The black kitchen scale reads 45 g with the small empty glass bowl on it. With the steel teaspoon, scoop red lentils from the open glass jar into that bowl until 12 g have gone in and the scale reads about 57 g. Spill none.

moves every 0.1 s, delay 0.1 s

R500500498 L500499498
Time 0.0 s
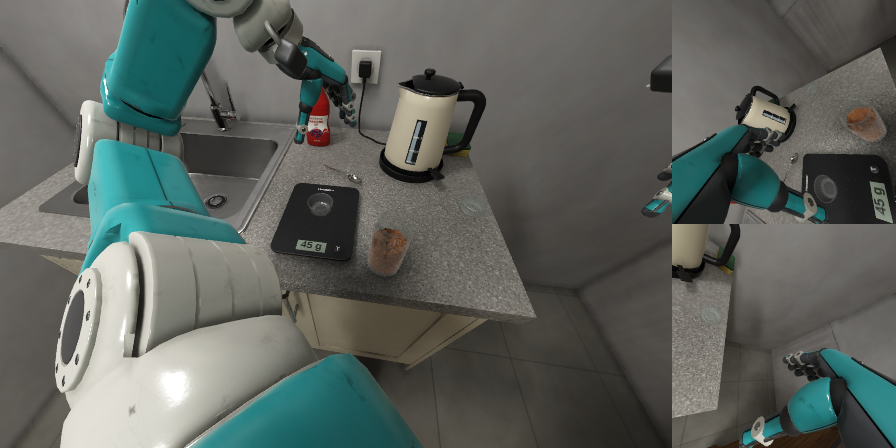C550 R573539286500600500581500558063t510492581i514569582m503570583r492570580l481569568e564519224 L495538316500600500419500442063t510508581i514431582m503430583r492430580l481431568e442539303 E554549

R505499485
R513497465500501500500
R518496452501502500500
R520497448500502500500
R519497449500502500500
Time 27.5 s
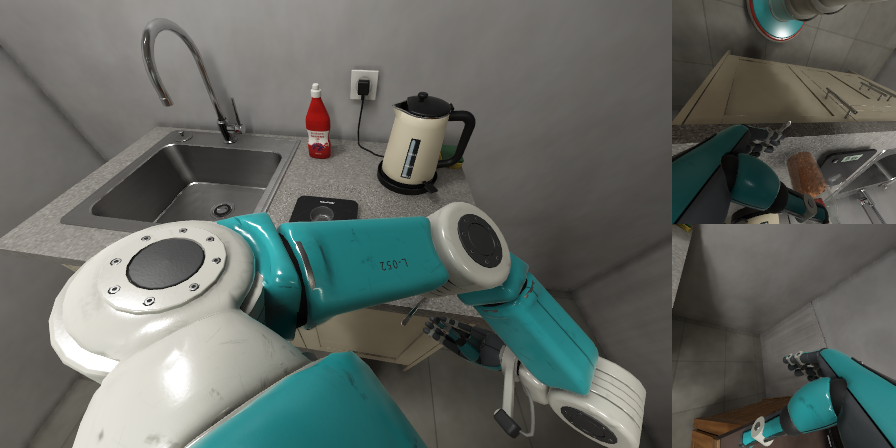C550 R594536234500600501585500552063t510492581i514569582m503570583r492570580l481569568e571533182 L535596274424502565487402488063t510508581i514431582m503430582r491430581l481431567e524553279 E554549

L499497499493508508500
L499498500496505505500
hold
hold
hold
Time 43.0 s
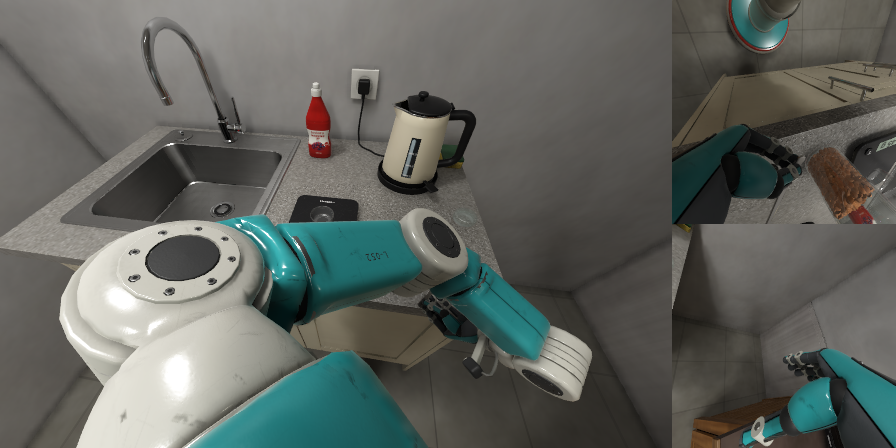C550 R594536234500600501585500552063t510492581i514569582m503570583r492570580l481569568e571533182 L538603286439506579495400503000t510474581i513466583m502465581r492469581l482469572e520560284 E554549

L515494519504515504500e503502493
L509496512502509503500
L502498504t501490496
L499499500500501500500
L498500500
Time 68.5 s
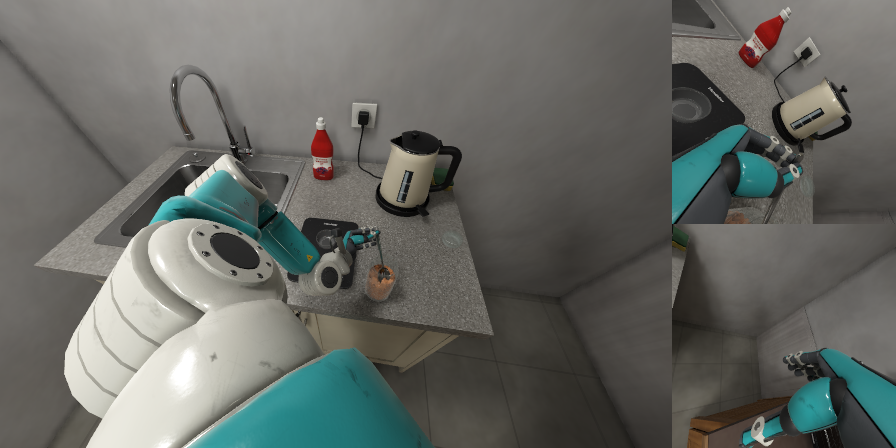C550 R596536235500600500585500552063t510492581i514569582m503570583r492570580l481569568e572533183 L519600323595490529522454414000t510474582i513465582m503467583r492470580l483470572e459558309 E554549

hold
hold
hold
hold
hold
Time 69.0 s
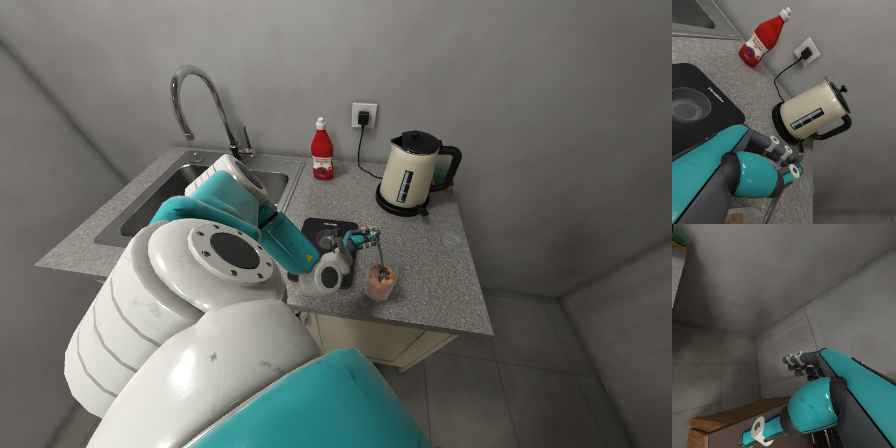C550 R596536235500600500585500552063t510492581i514569582m503570583r492570580l481569568e572533183 L519600323595490529522454414000t510474582i513465582m503467583r492470580l483470572e459558309 E554549

hold
hold
hold
hold
hold
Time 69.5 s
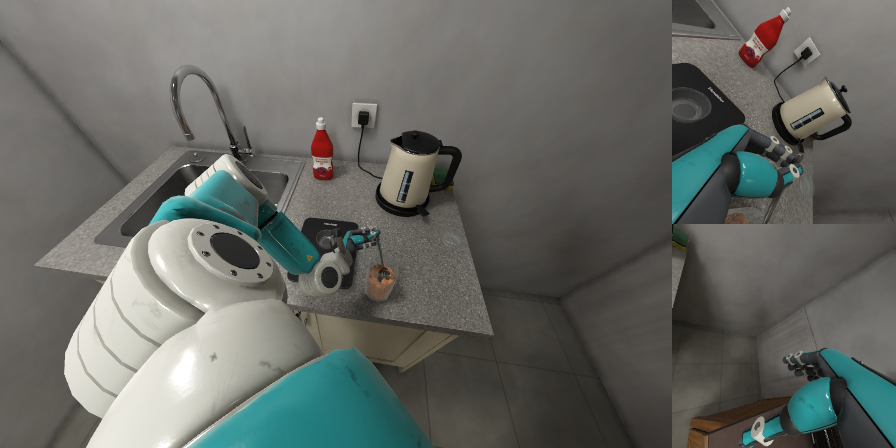C550 R596536235500600500585500552063t510492581i514569582m503570583r492570580l481569568e572533183 L519600323595490529522454414000t510474582i513465582m503467583r492470580l483470572e459558309 E554549

hold
hold
hold
hold
hold
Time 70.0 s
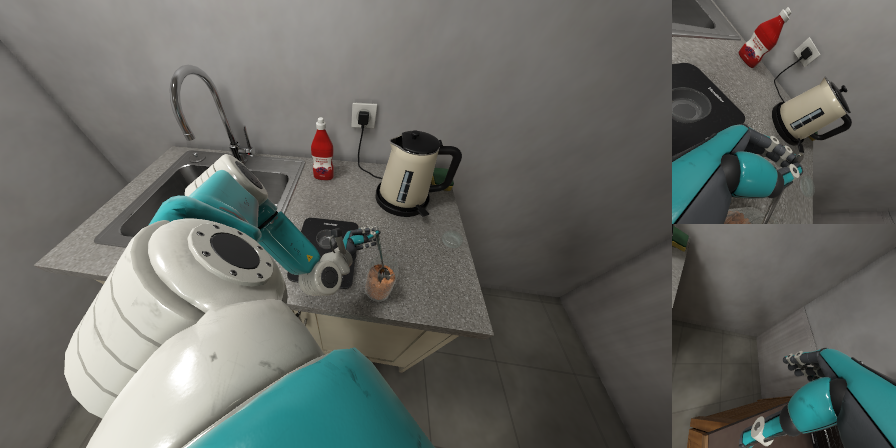C550 R596536235500600500585500552063t510492581i514569582m503570583r492570580l481569568e572533183 L519600323595490529522454414000t510474582i513465582m503467583r492470580l483470572e459558309 E554549

L499498500499501500500
L498498500497501500500
L498498501496500500500t500488495i500506498
L498498502494499500500
L497498504492498499500
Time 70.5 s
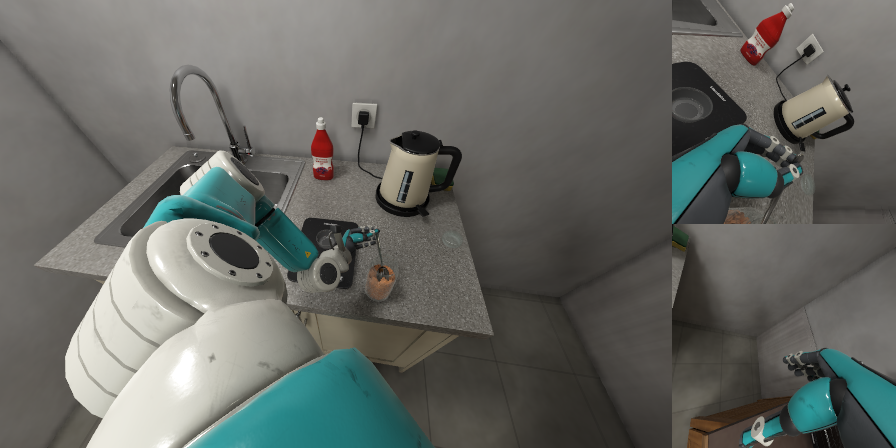C550 R596536235500600500585500552063t510492581i514569582m503570583r492570580l481569568e572533183 L519600324595492529522450416000t510474582i513465583m503467583r491470580l483470572e458557309 E554549

L497498505491498499500
L498499506491499498500
L498500506491499498500
L497501505490500498500
L497501505490500497500
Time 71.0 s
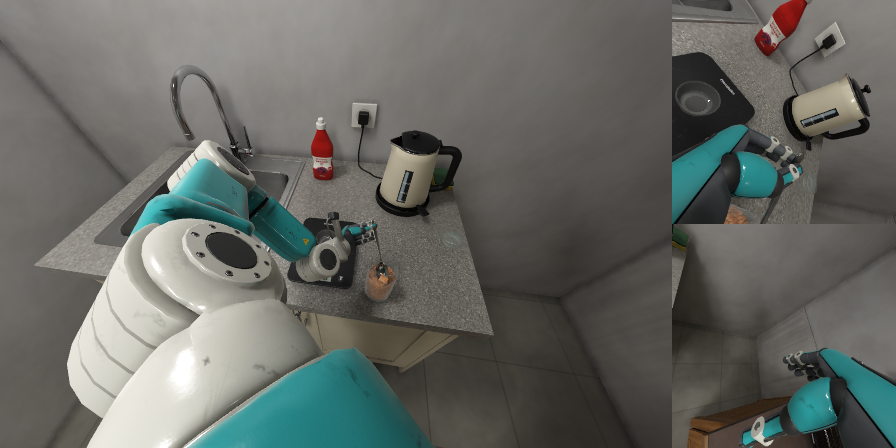C550 R596536235500600500585500552063t510492581i514569582m503570583r492570580l481569568e572533183 L518599327594495533522436426000t510474581i513465583m503467583r492470580l483470572e456553309 E554549

L497501506490500496500
L497502506490500497500
L496503507488500497500
L496504509486500496500
L497505509485500495500
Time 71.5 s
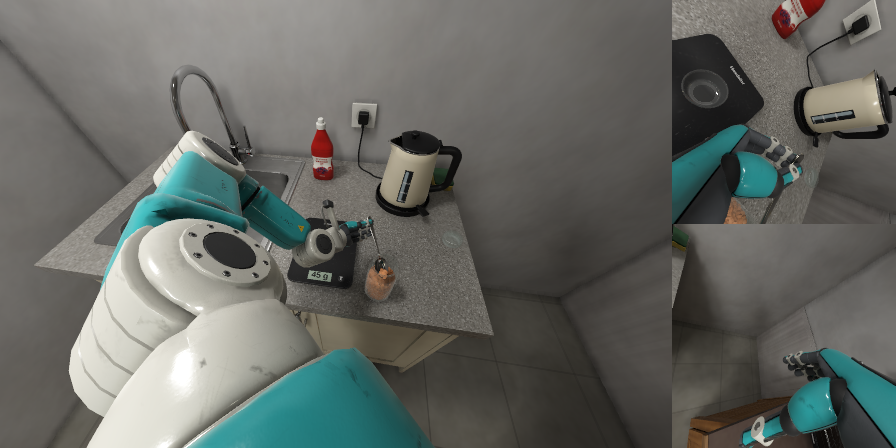C550 R596536235500600500585500552063t510492581i514569582m503570583r492570580l481569568e572533183 L517601331594497533518421441000t510474581i513465583m503467583r492470580l483470572e454550309 E554549

L497505508484500495500
L497504506484500495500
L497503505484500495500
L498499503486500496500
L498496501488500497500
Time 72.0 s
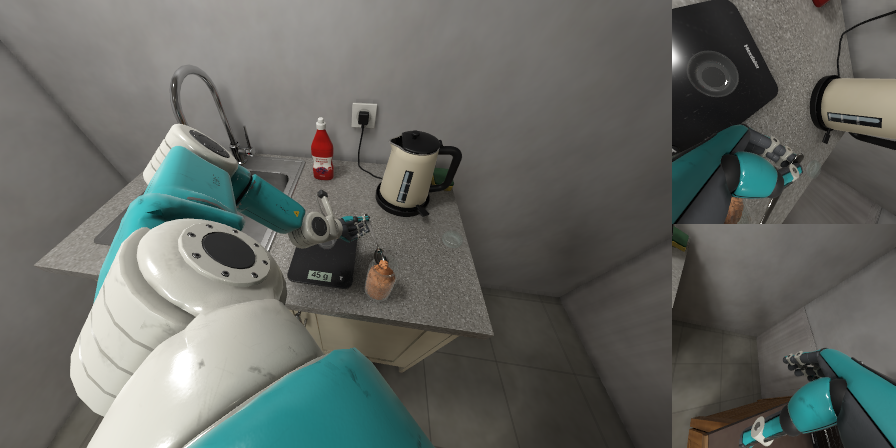C550 R596536235500600500585500552063t510492581i514569582m503570583r492570580l481569568e572533183 L516604336594499534511406467000t510474581i513465583m503467583r492470580l483470572e452548309 E554549

L499496500493500498500
L499498499
hold
hold
Li500507497r501501500
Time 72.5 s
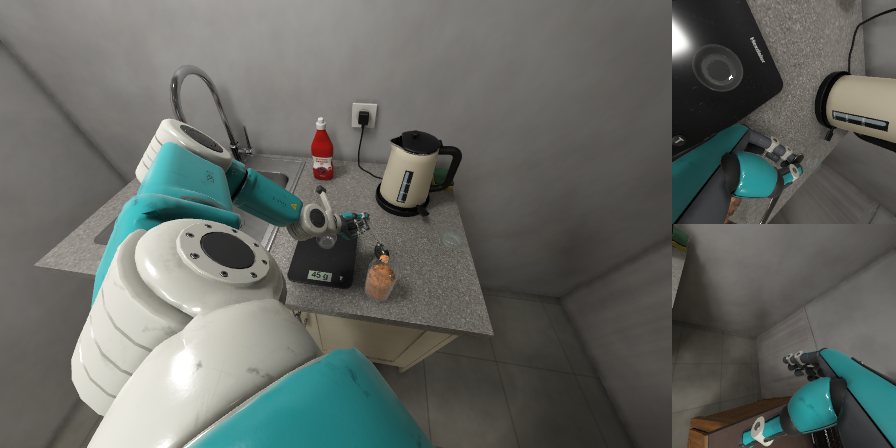C550 R596536235500600500585500552063t510492581i514569582m503570583r492570580l481569568e572533183 L516602336594500534509403475000t510474581i513465583m503467583r492470580l483470572e451546309 E554549

hold
hold
Lr500503498
hold
hold
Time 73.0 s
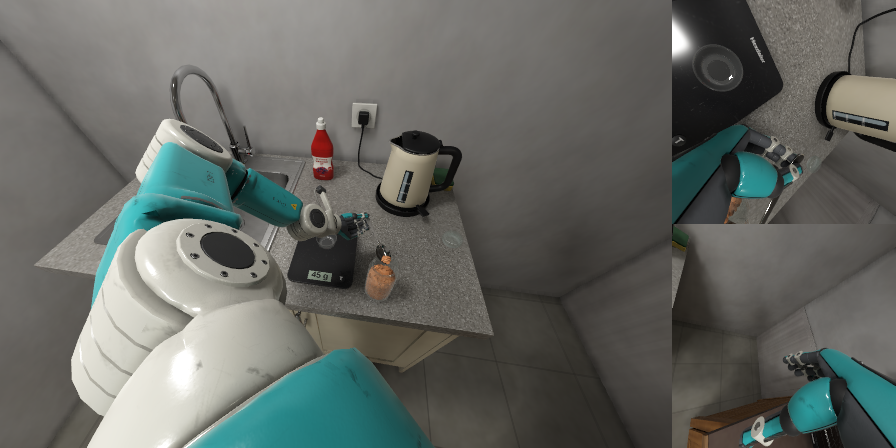C550 R596536235500600500585500552063t510492581i514569582m503570583r492570580l481569568e572533183 L516602336594500534509403475000t510474581i514465583m503467583r492470580l483470572e451546309 E554549

hold
hold
hold
hold
hold
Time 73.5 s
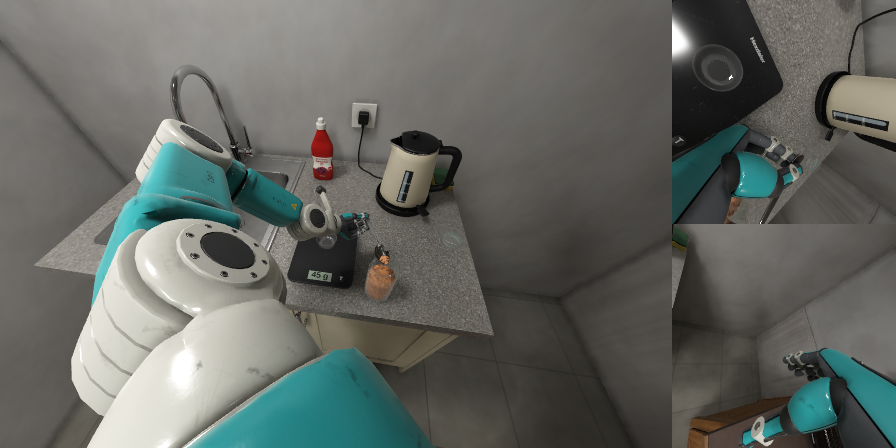C550 R596536235500600500585500552063t510492581i514569582m503570583r492570580l481569568e572533183 L516602336594500534509403475000t510474581i514465583m503467583r491470580l483470572e451546309 E554549

L492502504498498499500
L483504511496495498500
L477503517497493498500
L474502520498493499500
L469503523499492499500
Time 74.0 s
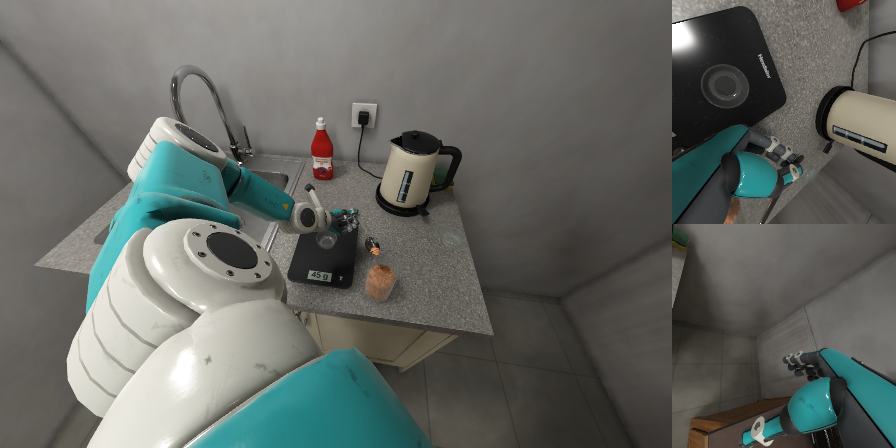C550 R596536235500600500585500552063t510492581i514569582m503570583r492570580l481569568e572533183 L509604342591499541508402480000t510474581i514465583m503467583r491470580l483470572e450545308 E554549

L464506525500490499500
L461509526500489500500
L459512526501490500500
L459515526501490500500
L460518525501490500500
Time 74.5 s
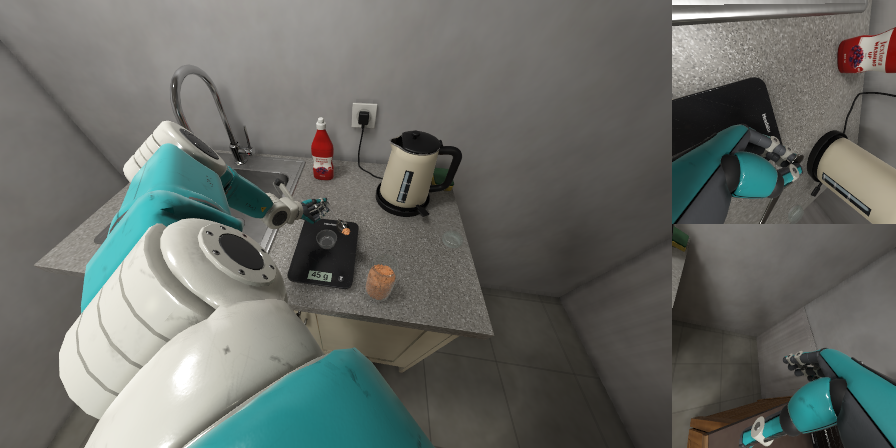C550 R596536235500600500585500552063t510492581i514569582m503570583r492570580l481569568e572533183 L489609357583499556511402481000t510474581i514465583m503467583r491470580l483470572e449546307 E554549

L465520522502491501500
L471519517504492502500
L484511508508495505500
L495503501512498508500
L500497497514499509500
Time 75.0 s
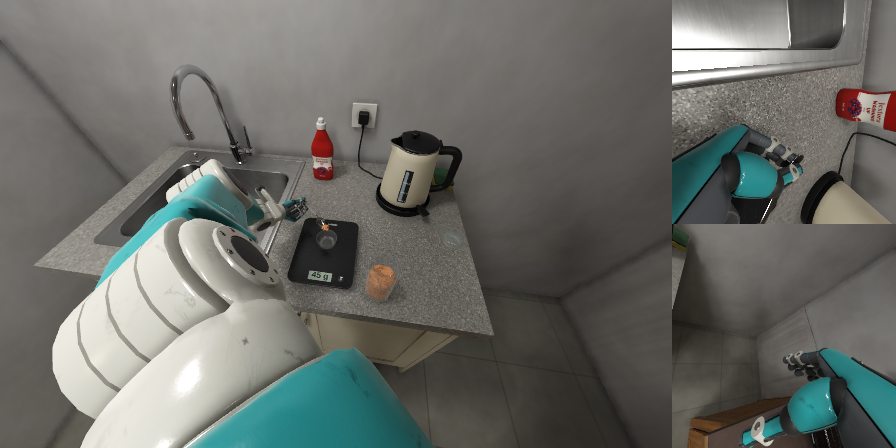C550 R596536235500600500585500552063t510492581i514569582m503570583r492570580l481569568e572533183 L475618366575497566519405474000t510474581i514465583m503467583r491470580l483470572e455559306 E554549

L502492495515500510500
L503488494515500511500
L503487493515500511500
L504486493515500511500
L504486492515500511500
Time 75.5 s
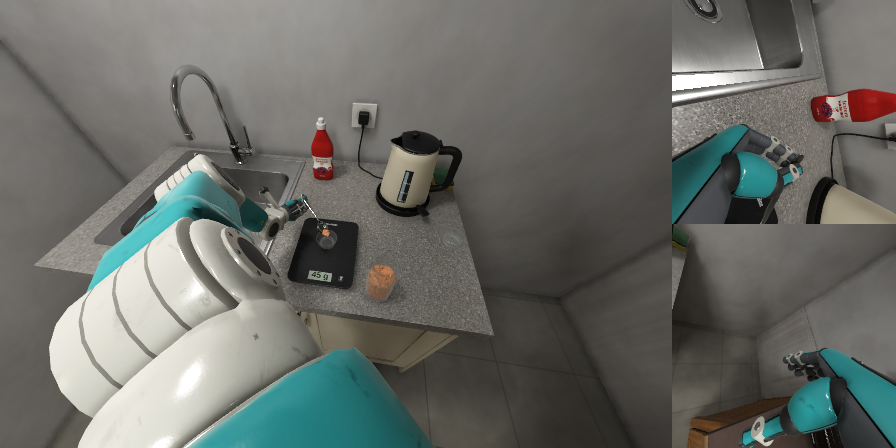C550 R596536235500600500585500552063t510492581i514569582m503570583r492570580l481569568e572533183 L476613364576493565535421450000t510474581i514465583m503467583r491470580l483470572e452557306 E554549

L505486491516500510500
L505486490516500510500
L506486489515500511500
L507487488515500511500
L507487487515500510500e503499502
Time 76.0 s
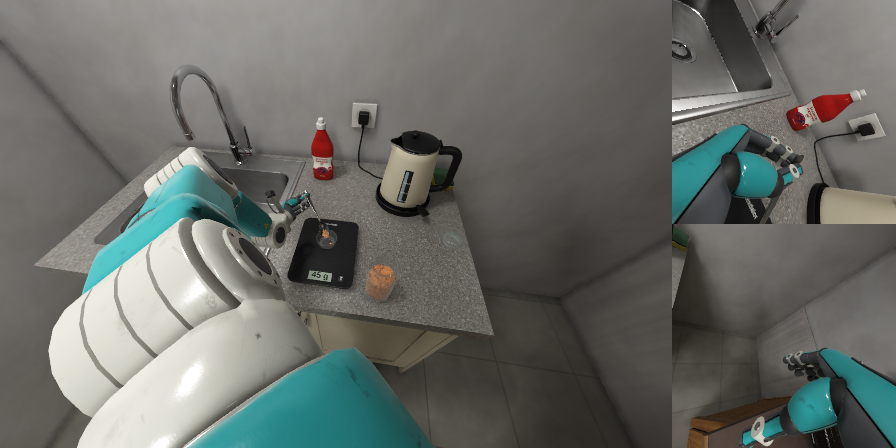C550 R596536235500600500585500552063t510492581i514569582m503570583r492570580l481569568e572533183 L479606360578489562548446431000t510474581i514465583m503467583r491470580l483470572e451554306 E554549

L508488486516500510500
L509489486516500511500
L509490486515500511500
L509491485515500510500
L508492485514500509500
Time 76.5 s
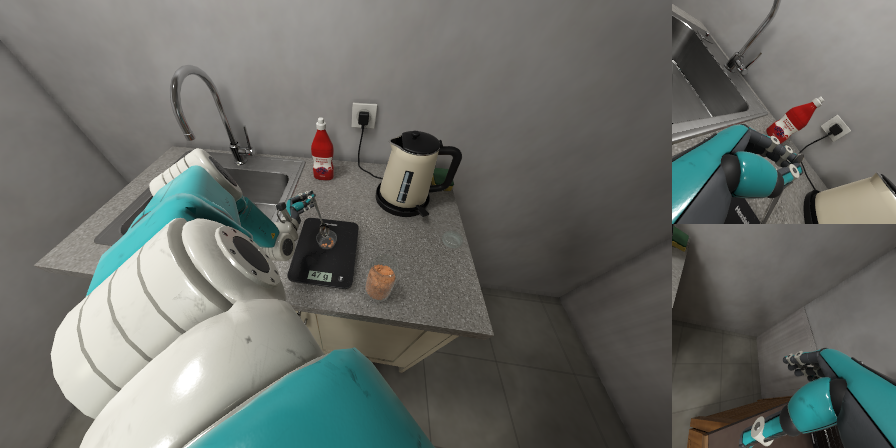C550 R596536235500600500585500552063t510492581i514569582m503570583r492570580l481569568e572533183 L484600353580487559556478420000t510474581i514465583m503467583r491471580l483470572e452555307 E554549

L506495488511500507500
L505496491508500505500
L503490495
L501482497500501500500
L503470495498502499500
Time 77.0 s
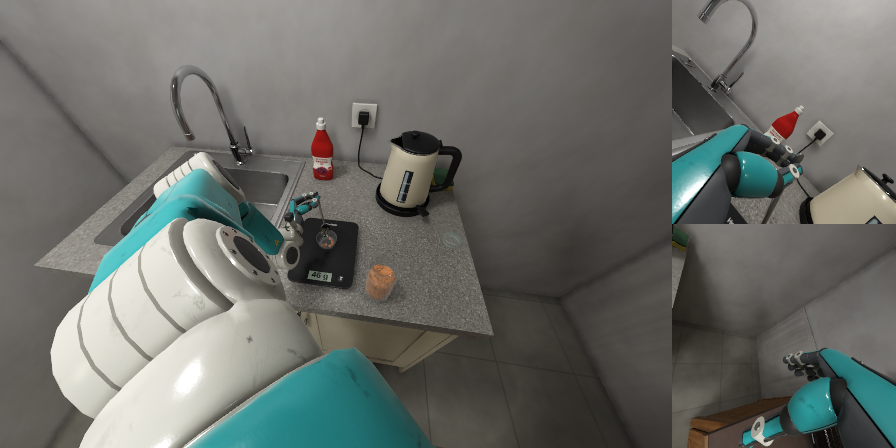C550 R596536235500600500585500552063t510492581i514569582m503570583r492570580l481569568e572533183 L487596348581486557557496418000t510474581i514465583m503467583r491471580l483470572e452556307 E554549

L508461491498504498500
L519464484497510497500
L529471478496515497500
L534478475496518498500
L536484475496518498500
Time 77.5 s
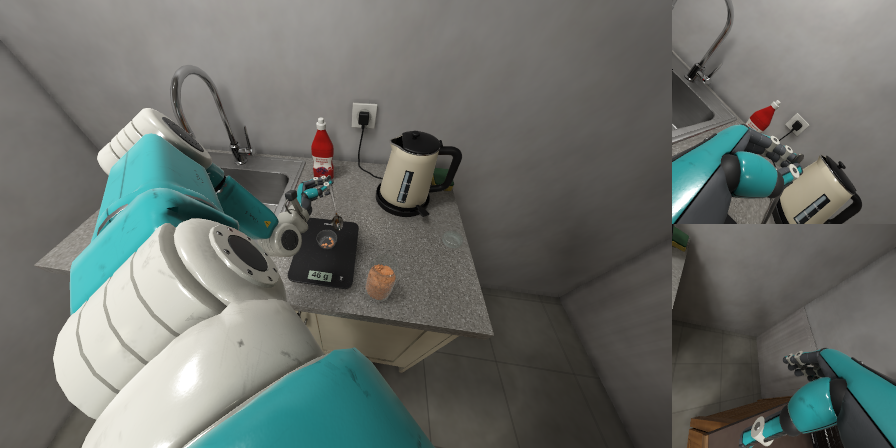C550 R596536235500600500585500552063t510492581i514569582m503570583r492570580l481569568e572533183 L497579341589486543542489410000t510474581i514465583m503467583r491471579l483470572e446542306 E554549

L536489476496518498500
L537493478495518499500
L538497479494518499500
L536499479494517499500
L527501484496512500500r501501500
